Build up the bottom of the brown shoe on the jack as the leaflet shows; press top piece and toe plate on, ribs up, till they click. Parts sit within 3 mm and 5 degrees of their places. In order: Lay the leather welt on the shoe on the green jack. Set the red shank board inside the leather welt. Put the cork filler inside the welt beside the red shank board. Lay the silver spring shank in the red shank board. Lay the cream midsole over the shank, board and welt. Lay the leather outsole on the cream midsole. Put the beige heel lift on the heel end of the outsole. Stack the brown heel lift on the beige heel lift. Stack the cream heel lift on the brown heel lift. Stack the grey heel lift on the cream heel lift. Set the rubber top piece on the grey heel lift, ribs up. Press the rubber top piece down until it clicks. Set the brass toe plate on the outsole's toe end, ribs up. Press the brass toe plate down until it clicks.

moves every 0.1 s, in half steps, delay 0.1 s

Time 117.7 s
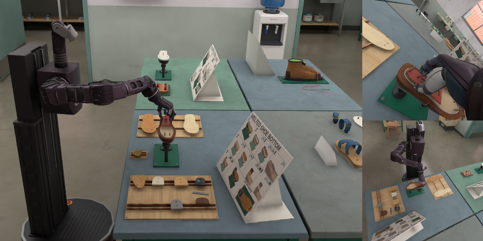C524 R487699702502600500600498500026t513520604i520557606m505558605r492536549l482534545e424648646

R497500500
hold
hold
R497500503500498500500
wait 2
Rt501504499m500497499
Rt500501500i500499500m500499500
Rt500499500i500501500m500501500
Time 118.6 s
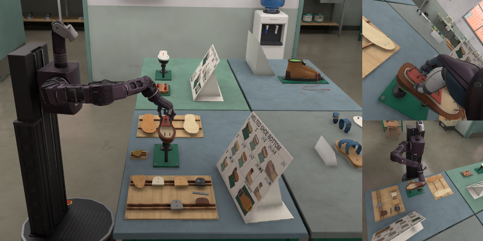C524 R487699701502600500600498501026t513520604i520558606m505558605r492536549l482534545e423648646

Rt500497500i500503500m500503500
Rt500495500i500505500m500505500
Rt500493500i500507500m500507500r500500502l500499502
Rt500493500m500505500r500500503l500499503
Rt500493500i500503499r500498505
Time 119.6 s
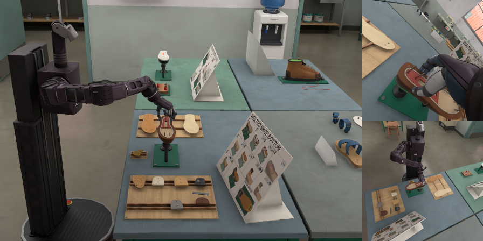C524 R487699702502600500600498501041t513512604i520566605m505565605r492534555l482533549e423648646

Rt500501500m500499500
R499492502t500488501i500513500m500514500
R499482502t500488500
R497464500i500511499m500511500
R497446497500500497500
R490432481501498490500e474464481
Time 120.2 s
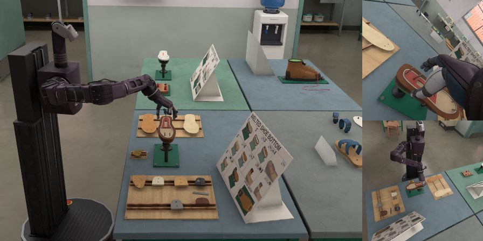C524 R487695701502600500600498501064t513501605i520578605m505578606r492534555l482533550e422645645

R478426458501498480500
R466442429498496472500
R457472406494496466500
R454504396493496468500
R454526396492496475500
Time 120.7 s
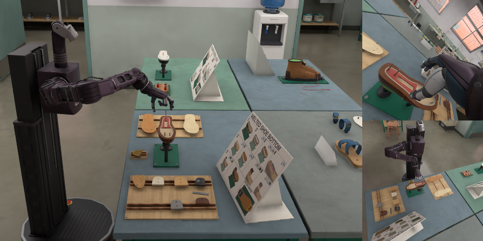C524 R481682686522597499597478504065t513501604i520578605m505579606r492534555l482533550e406645628

R455540399489496485500
R458548401488496495500e409536447
R461552404490498502500
R462554402490498505500
R462558402494496513500
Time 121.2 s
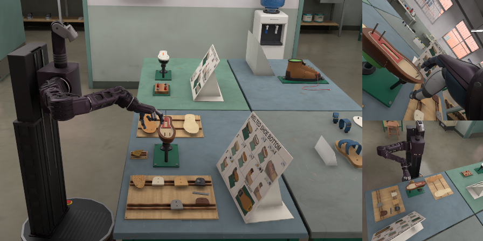C524 R473691663531595493595470508065t513501604i520578605m505579606r492534555l482533550e388653617

R465560402498496521500
R467564406504496529500
R470568409510496532500
R472572416513496532500
R475578427511496525500
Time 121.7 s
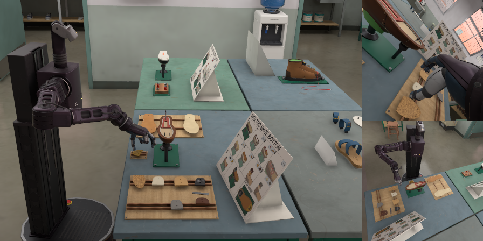C524 R464707639514599494598487512065t513501604i520578605m505579606r492534555l482533550e374659612

R482578450507496516500
R489572475e506508502
R497556495
R500538500
R499522502
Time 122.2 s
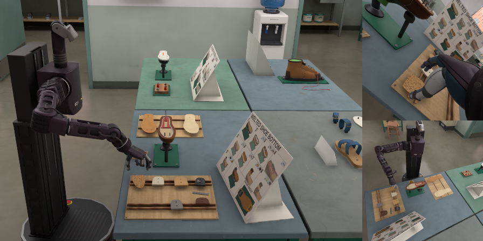C524 R460725628501600500599499514065t513501604i520578605m505579606r492534555l482533550e374662612

R499508502
hold
hold
hold
hold
R500510503
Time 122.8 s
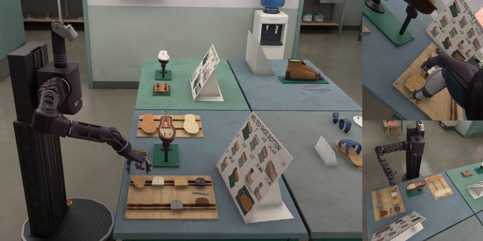C524 R460728628501600500599499514065t513501604i520578605m505579606r492534555l482533550e374663612

R500522503
R500530503
R500530503
R500524503
R500514503
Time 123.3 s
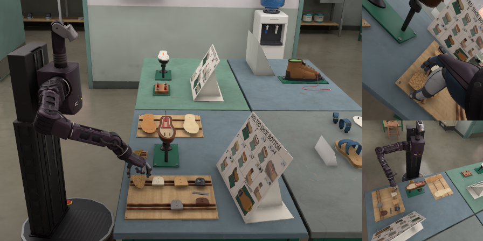C524 R460733628501600500599499514065t513501604i520578605m505579606r492534555l482533550e376664612

R499506502
hold
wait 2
Rt500506500i500494500m500495499
hold
Rt500506500i500494500m500495500
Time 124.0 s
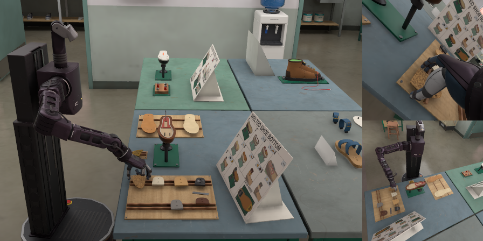C524 R460735628501600500599499514063t513502604i520577605m505578605r492534555l482533550e376665612

Rt500505500i500494500m500495500
Rt500505500i500494500m500495500
Rt500505500i500495500m500495500
Rt500501500i500499500m500500501
Rt500506500i500498500m500499500r500500499
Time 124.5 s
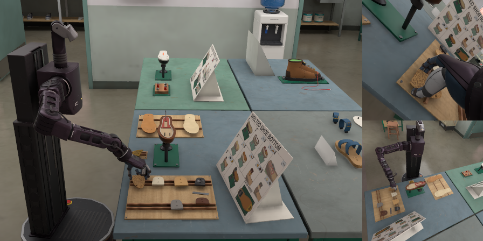C524 R460735628501600500599499514049t513508604i520569605m505570605r492534555l482533550e376665612

Rt500507500m500498500r500500497l501500498
Ri499497500m500497499
Rm500496499
Ri499496500r500500498l500500498
Rr500500498
R500498503t500507500m500497500r500500498
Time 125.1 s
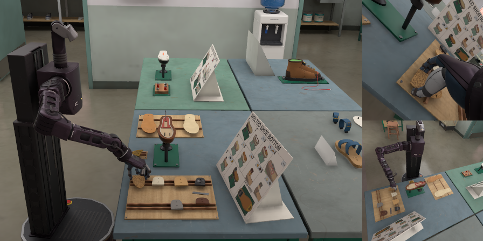C524 R460735628501600500599499514048t513509605i520569605m505570605r492534552l482533547e376665612

R500488503
R500476503i500497500r500501499l500501499
R499456504498500499500
R501440508495500493500
R506424515490502484500
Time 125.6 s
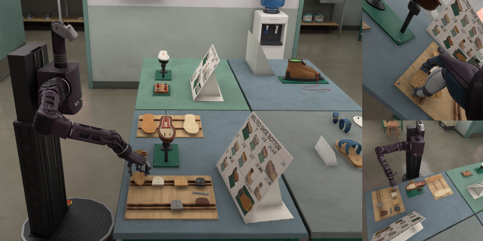C524 R460727628503600499599497514048t512509605i520569605m505570605r492535550l482534545e374663612

R509414526487502476500
R513412537485502471500
R520414548485502469500
R529420559491502474500
R538422569496500481500e535478506
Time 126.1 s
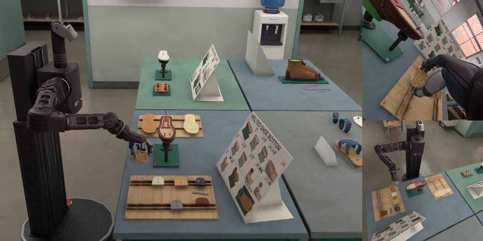C524 R464709636523597488597478513048t513509605i520569605m505570605r492535550l482534545e370662611

R545430577502500488500e558470512
R547438584505500494500e567464517
R550446587510500503500
R553450586511500512500
R554458585512502523500
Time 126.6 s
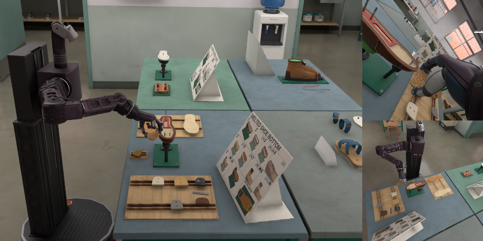C524 R476692657527596493596474512048t513509605i520569605m505570605r492535550l482534545e388653617

R552466581511502530500
R549478581510500532500
R548492577507500529500
R535516561503500521500e564486551
R520534538501502511500e539502531
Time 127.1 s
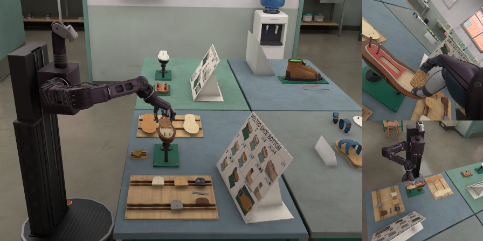C524 R487688674504600499599496510048t513509605i520569605m505570605r492535550l482534545e406645629

R507536516e517508511
R500526506
R499512502
Rt501506500r499501499
hold
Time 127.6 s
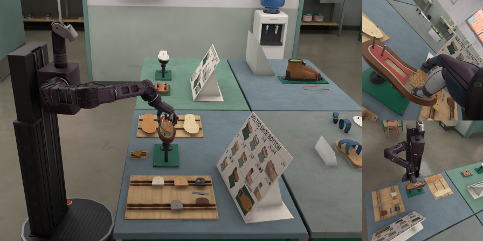C524 R488694677501600499600499509048t513509605i520569605m505570605r492535550l482534545e412646633

hold
hold
R497502503502498501500
R496508502
R496516502
R497520503
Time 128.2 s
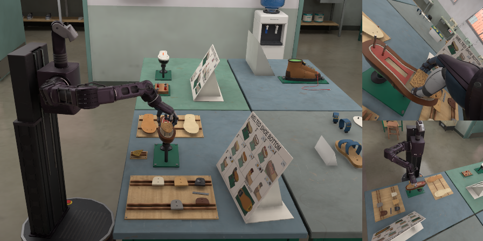C524 R488696677500600500600500510048t513509605i520569605m505570605r491535549l482534545e412647633

R499518504
R499512504
R499506502
hold
hold
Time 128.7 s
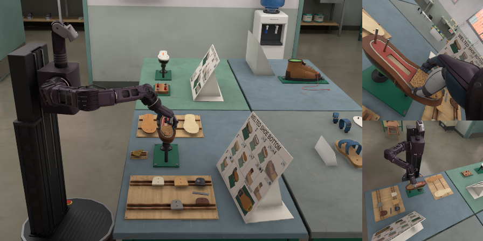C524 R488699677500600500600500510049t513508605i520569605m505571605r491535549l482534545e412648632

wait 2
Rt500505500i500498500m500498500
Rt500502500i500499500m500499500
Rt500499500i500501500m500501500
Rt500497500i500503500m500503500
Rt500495500i500505500m500506500
Rt500494500i500507500m500506500r500500502l500500501
Rt499493500i500505500m500506500l500499503
Rt499497500r500498503
Rt499500500r500499504l501499503
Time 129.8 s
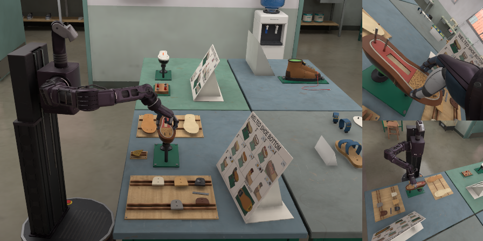C524 R488699677501600500600499510062t513502605i520576606m505576605r491535551l482534546e412649632

R497494503t500502500i500499500m500498500
R497486503t500505500i500498500m500496500r501500500l501500500
R497470503r500500498l500500498
R500458503t500504500i500497500m500497500
R500448503t500498500i500501500m500502500r500500502l500500501
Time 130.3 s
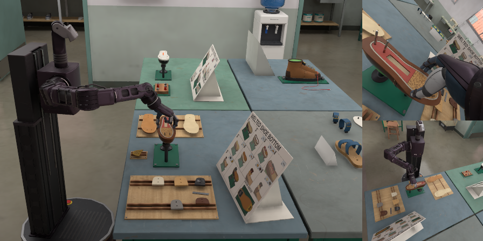C524 R488696677500600500600500510057t513505605i520575606m505574605r492534553l482533548e412647633

R499446502i500502500r500500502
R499454502l500500502
R499466502r500500501
R497482503
hold
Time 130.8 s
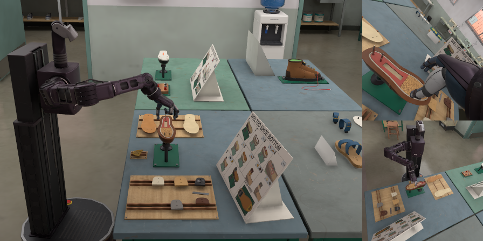C524 R488685677501600500600499510061t513503605i520576606m505576605r492534555l482532550e411643633

R499498502
hold
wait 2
B501497502
R497498503 B504490506
B508479513
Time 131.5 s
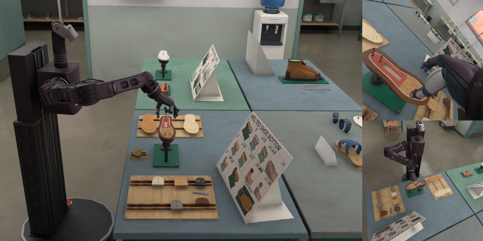C524 R488685677501600500600499510061t513503605i520576606m505577605r492534555l482532550e411643633

B513467520
B517458526
B520450531
B522445535
B523442536
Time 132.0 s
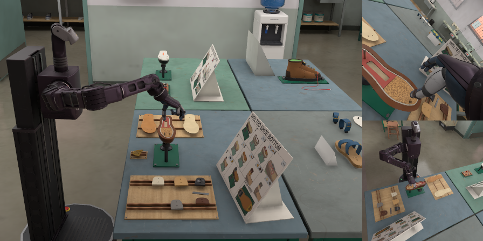C524 R496685670501600500598499517061t513503605i520576606m505577605r492534555l482532550e423643619

B524440537
B524441537
B523445535
B520451531
R498498506500500500500 B516459526
